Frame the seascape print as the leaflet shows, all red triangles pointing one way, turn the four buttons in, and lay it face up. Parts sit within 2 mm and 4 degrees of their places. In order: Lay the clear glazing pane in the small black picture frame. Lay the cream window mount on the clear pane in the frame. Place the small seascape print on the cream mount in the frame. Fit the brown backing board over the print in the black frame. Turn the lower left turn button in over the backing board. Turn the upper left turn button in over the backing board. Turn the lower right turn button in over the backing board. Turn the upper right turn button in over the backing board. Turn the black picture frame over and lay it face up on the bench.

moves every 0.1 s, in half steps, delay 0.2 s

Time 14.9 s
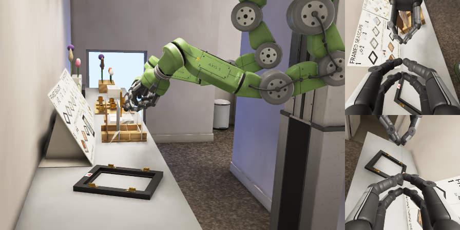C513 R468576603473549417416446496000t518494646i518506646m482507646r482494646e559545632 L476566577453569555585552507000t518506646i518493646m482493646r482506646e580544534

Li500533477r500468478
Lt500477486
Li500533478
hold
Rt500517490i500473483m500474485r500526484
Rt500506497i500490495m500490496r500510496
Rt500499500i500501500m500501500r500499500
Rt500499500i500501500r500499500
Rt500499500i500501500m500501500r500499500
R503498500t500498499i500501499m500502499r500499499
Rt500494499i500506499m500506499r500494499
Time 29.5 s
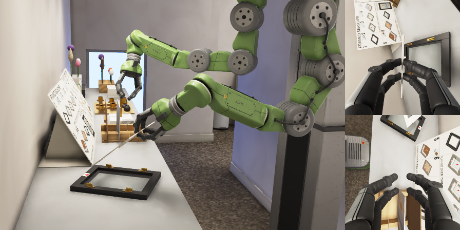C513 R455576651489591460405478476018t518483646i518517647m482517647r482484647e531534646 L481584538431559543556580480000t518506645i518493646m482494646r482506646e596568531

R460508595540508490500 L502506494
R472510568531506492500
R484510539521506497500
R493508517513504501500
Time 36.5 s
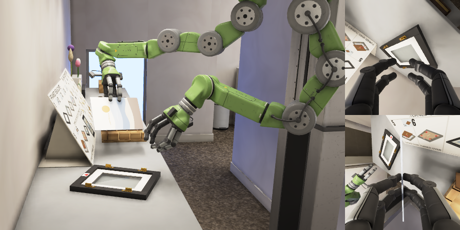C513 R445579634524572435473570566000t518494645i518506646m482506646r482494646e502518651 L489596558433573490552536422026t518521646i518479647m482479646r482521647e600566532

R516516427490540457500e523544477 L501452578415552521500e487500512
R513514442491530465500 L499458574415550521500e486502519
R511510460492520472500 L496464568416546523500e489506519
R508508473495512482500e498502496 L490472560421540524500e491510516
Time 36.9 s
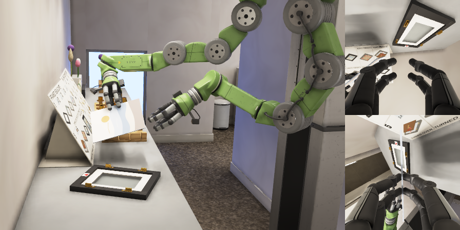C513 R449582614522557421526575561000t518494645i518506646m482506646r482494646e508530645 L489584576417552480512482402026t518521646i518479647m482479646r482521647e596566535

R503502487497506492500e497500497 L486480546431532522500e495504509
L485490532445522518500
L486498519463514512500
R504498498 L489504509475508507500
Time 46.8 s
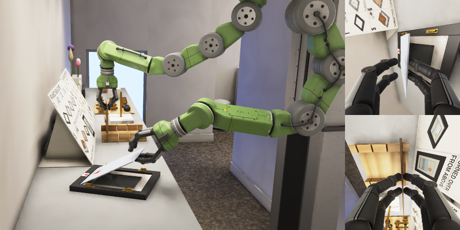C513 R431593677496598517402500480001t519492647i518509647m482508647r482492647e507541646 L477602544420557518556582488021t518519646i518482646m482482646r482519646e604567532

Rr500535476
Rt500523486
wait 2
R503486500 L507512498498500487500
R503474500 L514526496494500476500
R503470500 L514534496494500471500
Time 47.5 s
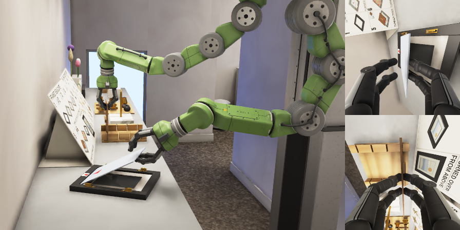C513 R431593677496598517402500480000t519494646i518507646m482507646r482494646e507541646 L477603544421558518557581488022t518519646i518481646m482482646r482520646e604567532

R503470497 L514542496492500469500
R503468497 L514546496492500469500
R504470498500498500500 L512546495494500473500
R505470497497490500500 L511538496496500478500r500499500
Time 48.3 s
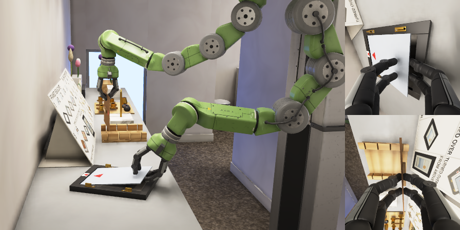C513 R432582676493599514405498470000t519494646i518506646m482507646r482494646e507539646 L482620543447584511582554482022t518519646i518481646m482481646r482519646e593565533

R548470439493432523500 L521482494500500497500t500502500i500498500m500498500r500502500
R556472427498424527500 L520464496497508500500
R557476422501420530500 L515448498495520503500m500498500
R557480420505416531500 L505438504491538511500
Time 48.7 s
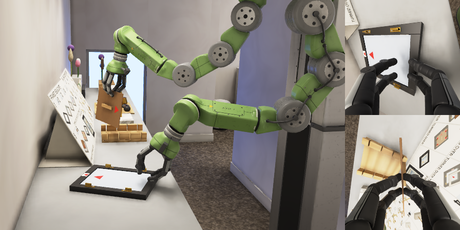C513 R440576665475597503428483432000t519494646i518506646m482507646r482494646e518551644 L486618542451586511584550481024t518520646i518480646m482481646r482520646e594564532

R554482417508416531500 L491432511489556519500
R552484416511418530500 L477426520485572532500
R550484416511418530500e553538482 L469420526480582541500e493498499
R547486416512416532500 L464420529476586548500
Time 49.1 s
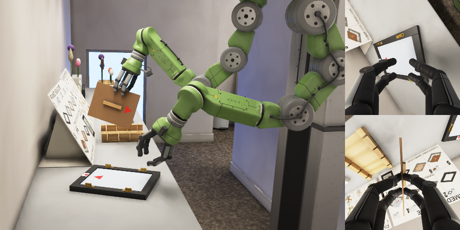C513 R451571647456589486485478404000t519494646i518506646m482507646r482494646e535562639 L485604544447582522567556451026t518521646i518479646m482479646r482521646e595563532

R545488415512416532500 L462424531474586551500
R542488415512416532500 L459426528473586556500
R540490415511418533500 L461432527471584557500
R537492418508424533500 L462434525470582559500
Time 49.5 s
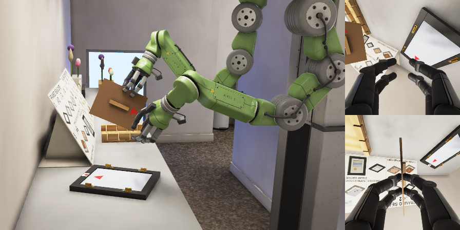C513 R461568629451580465548492413000t519494646i518506646m482507646r482494646e546569636 L477586552441567545501556417026t518521646i518479646m482479646r482521646e590563531

R535494424506432532500 L463436524471582560500
R528496437506446529500 L466440524473582561500
R525500450505458525500 L467442522476580561500
R520502465504470520500 L470448522480578562500
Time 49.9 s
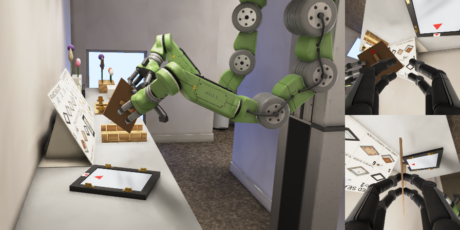C513 R468566611456572446585514450000t519494646i518506646m482507646r482494646e552572633 L468572558449554567432523430026t518521646i518479646m482479646r482521646e575561529

R514502475502482513500 L473454522486574562500
R509502487502492507500 L480466520491562556500
L487478518495548546500
L495490517498530533500
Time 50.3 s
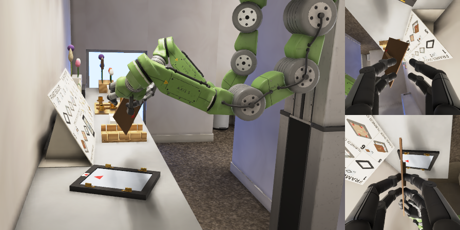C513 R471567604458568440591526467000t519494646i518506646m482507646r482494646e556573631 L462561563469546584405477478026t518521646i518479646m482479646r482521646e556554524

L501498511499516523500
L505500507499508513500
L503500503499504504500
hold
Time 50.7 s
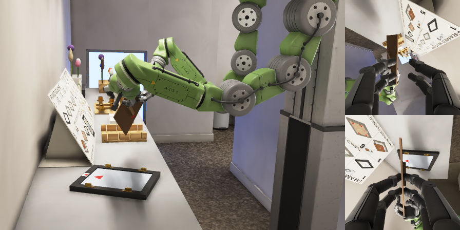C513 R472567604458568440591527468000t519494646i518506646m482507646r482494646e556574631 L461560566478541588411455498026t518521646i518479646m482479646r482521646e549551524

hold
L503498500
hold
hold
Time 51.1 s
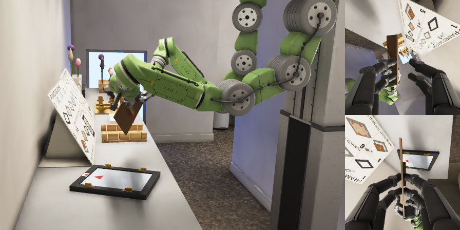C513 R472567604458568440591527468000t519494646i518506646m482507646r482494646e556574631 L461560566478542588411455499026t518521646i518479646m482479646r482521646e549551524

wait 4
R502498501i500467479
hold
hold
hold
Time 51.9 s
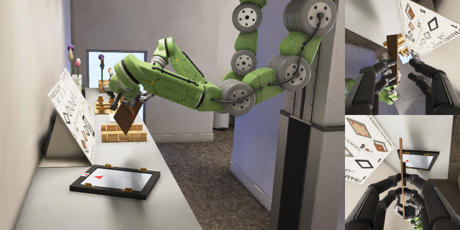C513 R472567604458568440591527468000t519494646i518506646m482507646r482494646e556574631 L461560567478542588411455499026t518521646i518479646m482479646r482521646e549551524

B502503499
B508511495
B516522489
B524534484
B530542481
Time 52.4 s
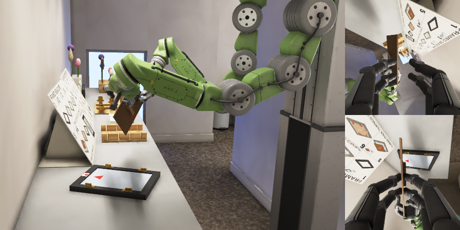C513 R471567604458568440590527467000t519494646i518506646m482507646r482494646e556574629 L460560566479542588411455500026t518521646i518479646m482479646r482521646e548551522

B533547479
R500500494 B534549478
B533547479
B530542481
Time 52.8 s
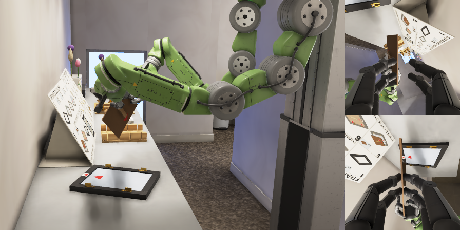C513 R465567590455568442589527462000t519494646i518506646m482507646r482494646e551574612 L451560553484542589411455505026t518521646i518479646m482479646r482521646e536551506

B524534484
B517523488
B509512494
hold
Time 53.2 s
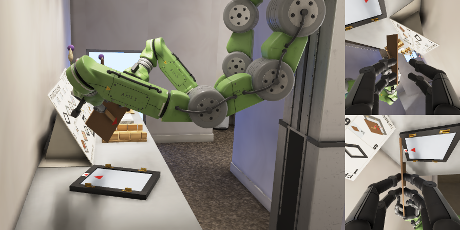C513 R457567577451568445586527457000t519494646i518506646m482507646r482494646e545574594 L441560541489541590411455510026t518521646i518479646m482479646r482521646e524551489

hold
hold
hold
hold
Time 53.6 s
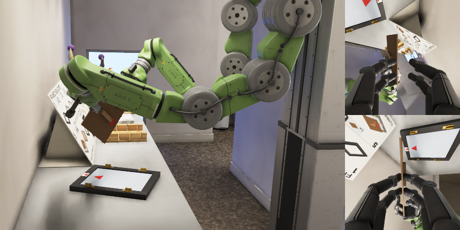C513 R456567576451568446586527456000t519494646i518506646m482507646r482494646e543574591 L440560540490542590412455511026t518521646i518479646m482479646r482521646e522551486

hold
hold
hold
hold
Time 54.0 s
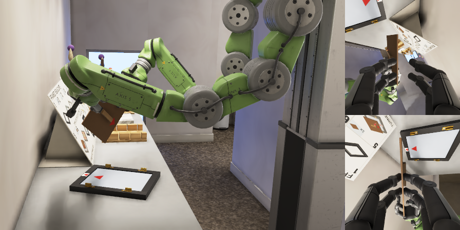C513 R455567576451568446586527456000t519494646i518506646m482507646r482494646e543574592 L440560540490542590411455511026t518521646i518479646m482479646r482521646e522551486

L505498504498502499500
L503504508494510495500t500496500i500504500m500504500r500496500
L502512515489520491500
L502518523483528486500t500496500i500504500m500504500r500496500
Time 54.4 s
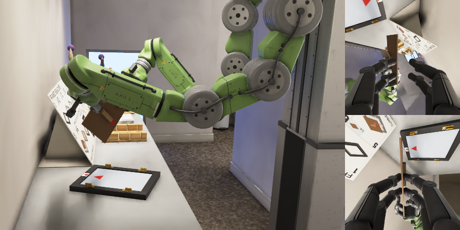C513 R456567576451568446586527456000t519494646i518506646m482507646r482494646e543574591 L440560540490542590411455512026t518521646i518479646m482479646r482521646e521551486

L503520530480532483500t500498499i500503499m500504499r500497499
L506516532483530486500t500492497i500512496m500512496r500488496
L510514528487522491500t500496501i500504501m500504501r500496501
L508508515491510495500m500502502
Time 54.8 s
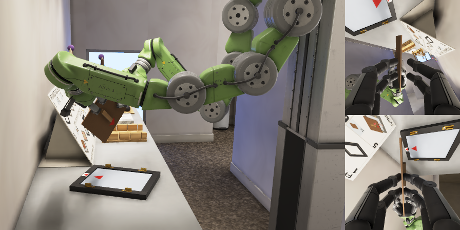C513 R456567576451568446586527456000t519494646i518506646m482507646r482494646e543574591 L441564545512551585412467533017t518517646i518483646m482484646r482517646e510541490

Lt500499502i500501502m500501502r500499502
Rm500467477 Lt500495500i500504500m500505500r500496500
Lt500494500i500505500m500506500r500495500
Lt500494500i500505500m500506500r500495500
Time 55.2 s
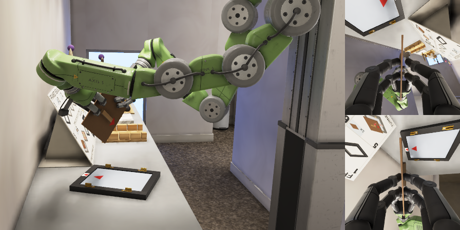C513 R456567576451568446586527456000t519494646i518507646m482507646r482494646e543574591 L442567549524556580414474544008t518512647i518488647m482489647r482512647e504535493

Lt500499500i500502500m500500499r500495500
Lt500490495i500514493m500515492r500487493
Lt500481489i500527484m500529483r500475485
Lt500475484i500535476m500537475r500467477
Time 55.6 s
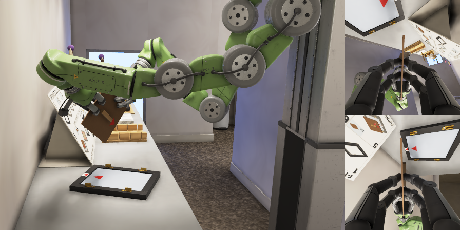C513 R456567576451568446586527456000t519494646i518507646m482507646r482494646e543574591 L442567549523556580414474544000t518508648i518491647m482491648r482508647e505535493

Li500534477r500468478
Rt500518490i500474486m500474484r500527484 Lm500535476
Rt500506497i500491496m500490496r500510496
Rt500499500i500501500m500501500r500499500
Rt500499500m500501500
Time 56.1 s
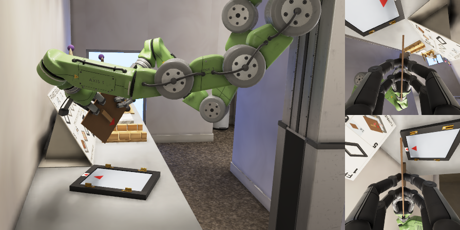C513 R456567576451568446586527456000t519494646i518507646m482507646r482494647e543574591 L442567549523556580414473544000t518506646i518493646m482493646r482506646e505535493

Rt500499500i500501500m500501500r500499500
Rt500498499i500501499m500502499r500499499
Rt500494499i500505499m500505499r500493499
Rt500492500i500508500m500508500r500490499
Rt500494501m500506501r500492500
Rr500496501
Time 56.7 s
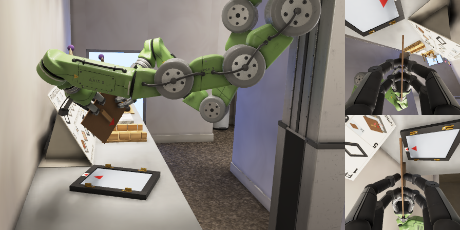C513 R456567576451568446586527456008t519488645i518511646m482512645r482488646e543574591 L442567549523556580414474544000t518506646i518493646m482493646r482506646e505535493

Rr500500501
hold
R504494501m500501500
R515480513
R526468525498502499500t500497500i500502500m500503500r500497500 L504498498
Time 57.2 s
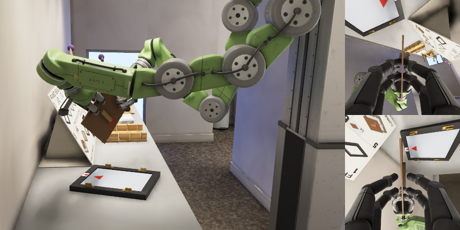C513 R456567576451568445586527456018t519483646i518517647m482516646r482483647e543574591 L442567549523556580414474544000t518506646i518493646m482493646r482506646e505535493

R530468529495510493500t500496500i500504500m500504500r500496500 L510498495497490495500
R534478527488518487500 L515498492491476489500
R545498531477532477500t500498500 L519500490486460483500
R555520535471546469500 L521498492484444478500
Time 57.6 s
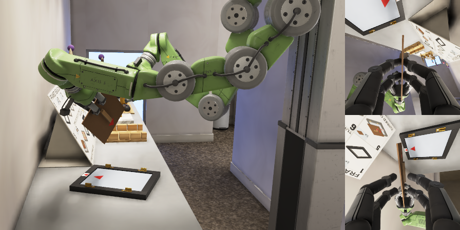C513 R461562581450568446584523451023t519480646i518520647m482519646r482481647e543572593 L442567548520557580411477539000t518506646i518493646m482493646r482506646e506536493

R563544537465556458500 L527498494486426474500
R568562538459564453500 L531496495487412470500t500478486i500534477m500534477
R562572533456568451500 L535498496495406469500
R551576526455568448500 L536504495505404470500
